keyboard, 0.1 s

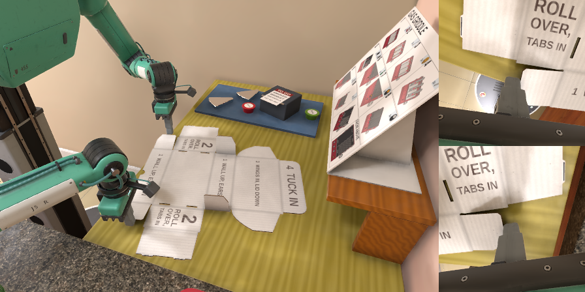R -222 590 459, 4 100 5, -10 6 -99, 0. L -175 589 852, 3 100 -6, -11 -5 -99, 0. Base. Camera 617, 0 61 79, 100 0 0

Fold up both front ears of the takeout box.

R> r2 w3 i2 l1 L> a1 r1 s3 k2
